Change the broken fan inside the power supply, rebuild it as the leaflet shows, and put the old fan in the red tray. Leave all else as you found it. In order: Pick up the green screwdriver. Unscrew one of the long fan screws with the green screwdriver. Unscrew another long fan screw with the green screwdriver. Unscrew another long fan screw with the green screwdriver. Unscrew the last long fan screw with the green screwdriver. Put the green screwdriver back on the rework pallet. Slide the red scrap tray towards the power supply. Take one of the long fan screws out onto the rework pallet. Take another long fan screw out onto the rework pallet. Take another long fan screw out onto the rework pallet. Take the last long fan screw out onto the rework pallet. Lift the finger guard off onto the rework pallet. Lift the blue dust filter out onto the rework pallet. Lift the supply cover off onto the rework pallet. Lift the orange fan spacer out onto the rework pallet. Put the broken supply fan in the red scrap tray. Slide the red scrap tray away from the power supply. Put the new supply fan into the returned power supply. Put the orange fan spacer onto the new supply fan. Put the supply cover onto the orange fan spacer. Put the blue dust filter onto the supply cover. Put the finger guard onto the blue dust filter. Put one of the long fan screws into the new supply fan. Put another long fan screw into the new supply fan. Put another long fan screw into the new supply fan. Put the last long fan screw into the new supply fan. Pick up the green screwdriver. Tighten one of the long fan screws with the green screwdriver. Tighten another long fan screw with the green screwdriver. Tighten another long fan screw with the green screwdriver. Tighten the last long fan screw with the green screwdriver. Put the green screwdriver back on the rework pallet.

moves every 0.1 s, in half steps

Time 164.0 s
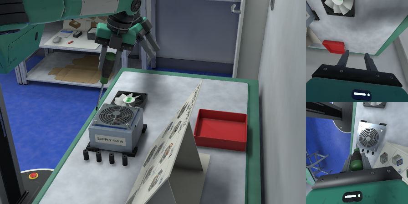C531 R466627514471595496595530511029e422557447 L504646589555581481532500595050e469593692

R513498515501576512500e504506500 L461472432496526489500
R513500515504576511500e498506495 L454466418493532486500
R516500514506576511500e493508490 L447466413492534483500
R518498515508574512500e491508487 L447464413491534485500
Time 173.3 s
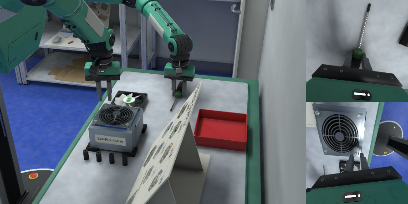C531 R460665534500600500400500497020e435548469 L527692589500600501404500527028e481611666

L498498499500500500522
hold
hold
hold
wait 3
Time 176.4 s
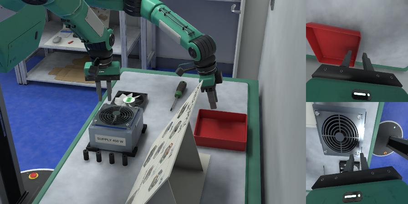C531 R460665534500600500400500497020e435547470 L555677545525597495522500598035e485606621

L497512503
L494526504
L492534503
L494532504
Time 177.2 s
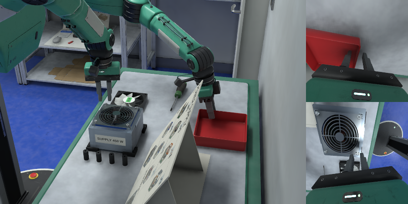C531 R460665534500600500400500497020e435547470 L554687546525597494522500598035e484612621

hold
L497496501500500500465
hold
hold
hold
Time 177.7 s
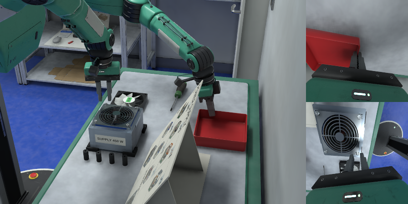C531 R460665534500600500400500497020e435547470 L554687546525597494522500598002e484612621

hold
L496496505
L494496508
hold
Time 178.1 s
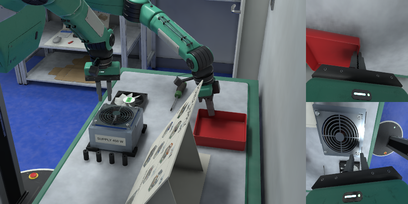C531 R460665534500600500400500497020e435547470 L554687546525597494522500598002e484612622

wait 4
L497496501
L496496500
Le501496492
L497496501
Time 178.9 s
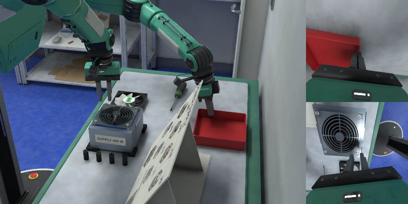C531 R460665534500600500400500497020e435548470 L554687546525597494522500598002e485611622

hold
hold
L486498520
L477498542
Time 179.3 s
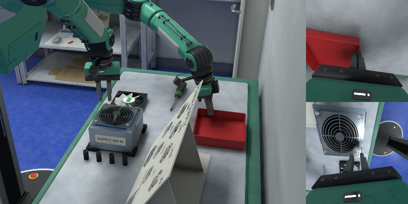C531 R460665534500600500400500497020e435548469 L553687548525597494522500598002e485610625

L472496558
L469496559
L469496559
L470498557e499488561
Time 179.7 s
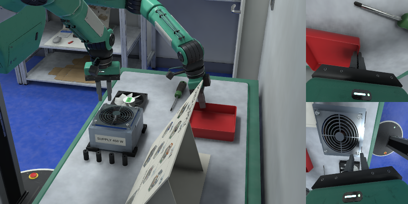C531 R460665534500600500400500497020e435548469 L547687560526597494522500598002e486609641

L468498556e495492559
L469496554e493494558
L475498546
L480500535
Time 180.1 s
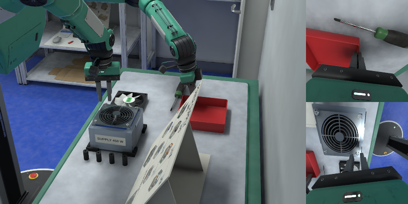C531 R460665534500600500400500497020e434548469 L541687572525597494522500598002e485606654

L490496517
L496498505
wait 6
L498498499
hold
hold
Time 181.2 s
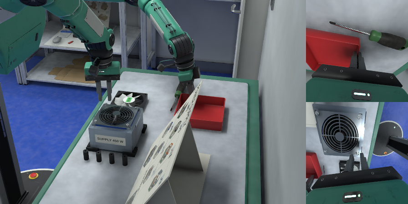C531 R460665534500600500400500497020e434548469 L540687574525597494522500598002e484606657

R501508498 L498500499500500500528
R502518496500500500497
R501520498
R498516499500500500483 L497494501
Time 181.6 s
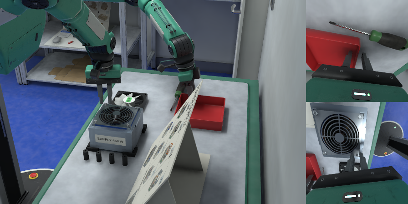C531 R461668534500600500400500497017e436550470 L540687574525597494522500598030e484606657

R498510499 L497476501
R498504499498492499500 L497458501
R498504499500454500500 L498446499
R498504499500414500500e506552459 L500440500
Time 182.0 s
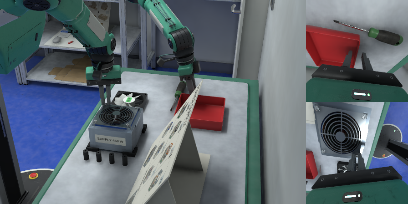C531 R461669534500600500402500482008e436552469 L540680574525597494522500598030e484603658

R498504499500396500500e505578441 L498436499501500507500
R498504499501392498500 L494440499502500514500
R500504500501390498500 L491458500505500522500
R500504500498390499500 L490476502507498529500
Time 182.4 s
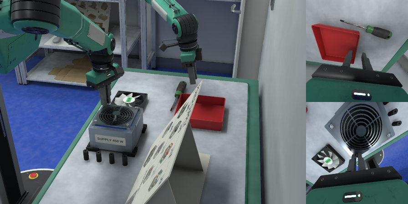C531 R461669534500600500445500416008e436562460 L539668574516599496522500598030e485598657

R500504500498390499500e502514495 L493486501507500527500
R500504500500390500500 L495492502504500520500
R500504500500392500500e502514495 L496494500502500510500
R500504500500390500500
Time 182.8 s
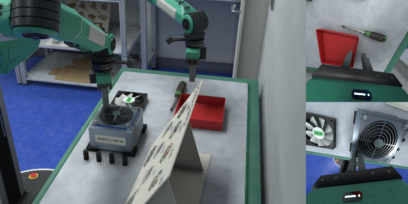C531 R461669534500600500514500401008e436564459 L538666575501600499521501598030e485598652

R500504500501390498500
R499504502501390498500e502512496 L499500502
R499504502500390500500
R499504502498390499500
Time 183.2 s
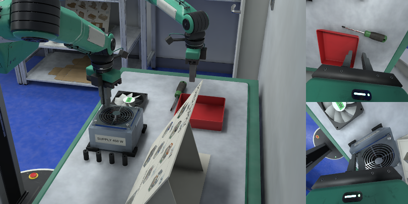C531 R461669533500600500588500453008e436566458 L538666574500600500522500598030e486598651

R499504502500390500500e503512499
R499504502500390500500
R499504502500390500500
R499504502500390500500e502510496
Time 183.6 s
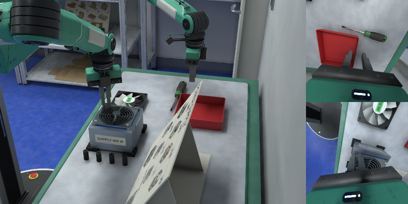C531 R461669533500600500594500533008e436568457 L538666574500600500522500598030e486598651

R499504502500390500500
R497504501500392500500
R497504501500390500500e502510496
R497504501500390500500
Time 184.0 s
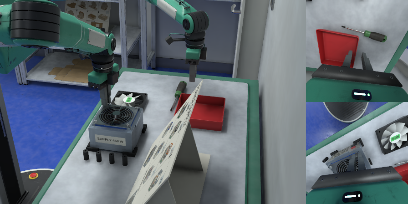C531 R461669534500600500539500592008e436569456 L538666574500600500522500598030e485598651

R497504501498390499500e504506502 L497498501
R497504501498390499500
R498504499498390499500
R498504499500398500500e501508498
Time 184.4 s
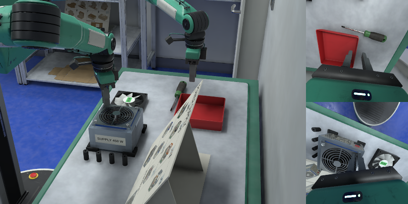C531 R461669534500600500459500591008e436570456 L538666575500600500522500598030e485598652

R496502498500436500500
R496500498
R498498499500496500500
hold
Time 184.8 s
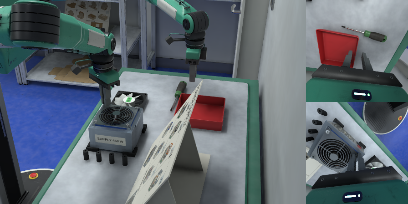C531 R461669534500600500435500576008e436570456 L538666575500600500522500598030e485598652

hold
R497474501
R497450501
R496438500
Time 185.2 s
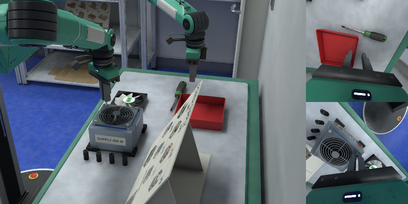C531 R461663534500600501435500576008e434567455 L538666574500600500522500598030e486598652

R497436497498506499500
R497456481500534500500e476472485
R497478463502566501500e471482476
R495494452500586500500e469492471
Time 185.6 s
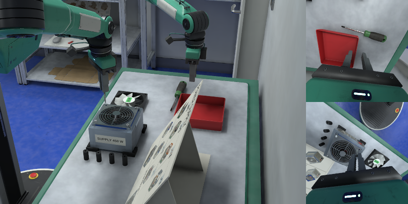C531 R461654530500600500456500590008e428561451 L538666575500600500522500598030e485598652

R495502447500594500500e469496471
R494504449500596500500e469496471
R496502450500596500500e468496473
R496502450500596500500e467498472
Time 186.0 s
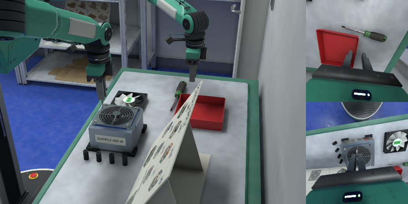C531 R460655518501600500528500596008e421559444 L538666574500600500522500598030e485598652

R495502447502598501500e465500471
R495502447500598500500e465522460
R496504450500596500500e466532458
R496504450500596500500e465524465
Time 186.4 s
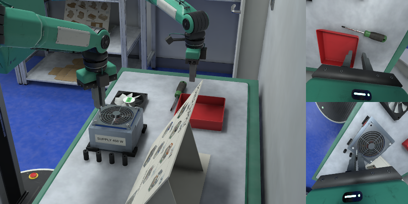C531 R459656507500600500586500551008e412563436 L538666574500600500522500598030e485598652

R496502450500596500500e462532463
R494502449500596500500
R496504450500594500500
R497510453500590500500e468534473
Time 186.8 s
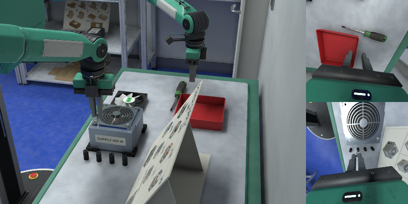C531 R459657495500600500598500480008e403568429 L538666574500600500522500598030e486598652

R497522459500580500500e476540476
R496546474498552499500e498530490
R499566488498524499500
R499562497500508500500
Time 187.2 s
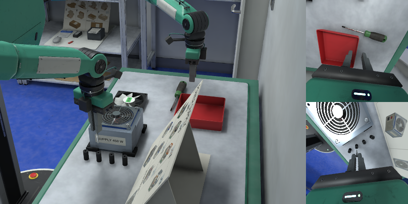C531 R458664489500600500582500443008e401575425 L538666574500600500522500598030e486598652

R499546502e513532499
R498524504e509524500
hold
hold
